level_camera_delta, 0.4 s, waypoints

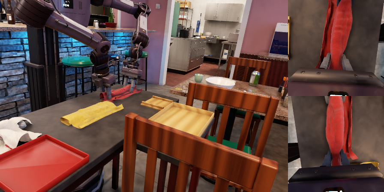R -161 361 990, 14 97 22, 86 0 -52, 26. L -62 361 1129, -13 97 -22, -86 0 51, 35. Base. Camera 379, 3 33 94, 100 -8 0

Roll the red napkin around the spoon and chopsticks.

R500494501500500500500 L499493499500500500500 B500500500
